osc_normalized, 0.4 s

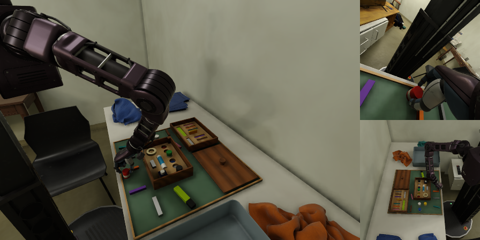R 190 -200 40, -1 0 -100, -69 72 1, 20, tips 13 17 105, 13 62 105, 5 36 62, -8 34 55, -18 32 50. Base. Camera -45 -729 573, 64 59 -49, 66 -75 -3

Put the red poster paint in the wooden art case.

[0.004, -0.002, -0.001, -0.003, -0.009, 0.000, 0.78, 0.001, 0.033, 0.000, 0.001, -0.035, 0.000, 0.000, 0.000, 0.000, 0.000, 0.000, 0.000, 0.000, 0.000, 0.000, 0.000, 0.000, 0.000]
